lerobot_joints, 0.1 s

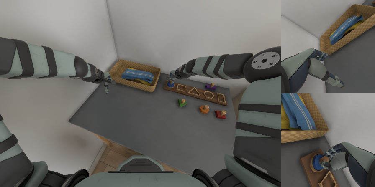R joints 128 19 22 89 21 0 -19, 633 -216 58, 3 1 -100, 100 0 3, 16, tips 12 25 104, 18 52 105, 3 54 105, -11 47 103. L joints 154 12 15 117 18 -1 -4, 523 184 130, 0 0 -100, -100 1 0, 81, tips 13 11 103, 18 -85 105, 3 -90 105, -11 -90 103. Torso joints 609. Base. Head 0 52. Camera 130 0 555, 62 0 -79, 0 -100 0
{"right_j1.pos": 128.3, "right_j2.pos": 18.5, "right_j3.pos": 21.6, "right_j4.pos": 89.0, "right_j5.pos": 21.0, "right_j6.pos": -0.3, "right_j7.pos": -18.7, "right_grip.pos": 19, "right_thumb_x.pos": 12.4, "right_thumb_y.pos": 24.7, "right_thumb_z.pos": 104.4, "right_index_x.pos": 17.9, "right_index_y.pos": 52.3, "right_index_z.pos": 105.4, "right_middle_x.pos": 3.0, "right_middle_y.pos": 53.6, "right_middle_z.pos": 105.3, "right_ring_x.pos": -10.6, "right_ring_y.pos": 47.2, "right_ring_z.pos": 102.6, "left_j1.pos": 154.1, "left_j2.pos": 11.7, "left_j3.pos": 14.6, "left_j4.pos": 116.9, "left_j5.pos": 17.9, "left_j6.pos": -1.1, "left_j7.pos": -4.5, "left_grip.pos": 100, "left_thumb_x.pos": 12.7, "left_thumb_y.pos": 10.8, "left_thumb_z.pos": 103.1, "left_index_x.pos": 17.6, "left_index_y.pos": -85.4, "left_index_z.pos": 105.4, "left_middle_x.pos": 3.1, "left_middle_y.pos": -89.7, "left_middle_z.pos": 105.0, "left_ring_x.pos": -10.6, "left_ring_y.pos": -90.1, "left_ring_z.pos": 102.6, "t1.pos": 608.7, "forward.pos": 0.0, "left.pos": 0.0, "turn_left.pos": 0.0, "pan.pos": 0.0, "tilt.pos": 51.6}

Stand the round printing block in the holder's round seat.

{"right_j1.pos": 128.0, "right_j2.pos": 18.5, "right_j3.pos": 21.5, "right_j4.pos": 89.0, "right_j5.pos": 20.9, "right_j6.pos": -0.1, "right_j7.pos": -18.7, "right_grip.pos": 0, "right_thumb_x.pos": 13.0, "right_thumb_y.pos": 35.4, "right_thumb_z.pos": 101.4, "right_index_x.pos": 17.2, "right_index_y.pos": 45.5, "right_index_z.pos": 103.4, "right_middle_x.pos": 3.4, "right_middle_y.pos": 48.6, "right_middle_z.pos": 103.4, "right_ring_x.pos": -10.6, "right_ring_y.pos": 47.1, "right_ring_z.pos": 102.6, "left_j1.pos": 154.1, "left_j2.pos": 11.7, "left_j3.pos": 14.6, "left_j4.pos": 116.9, "left_j5.pos": 17.9, "left_j6.pos": -1.0, "left_j7.pos": -4.5, "left_grip.pos": 99, "left_thumb_x.pos": 12.7, "left_thumb_y.pos": 10.4, "left_thumb_z.pos": 102.9, "left_index_x.pos": 17.8, "left_index_y.pos": -89.1, "left_index_z.pos": 103.7, "left_middle_x.pos": 3.2, "left_middle_y.pos": -89.1, "left_middle_z.pos": 104.7, "left_ring_x.pos": -10.5, "left_ring_y.pos": -90.1, "left_ring_z.pos": 102.6, "t1.pos": 608.8, "forward.pos": 0.0, "left.pos": 0.0, "turn_left.pos": 0.0, "pan.pos": 0.0, "tilt.pos": 51.6}
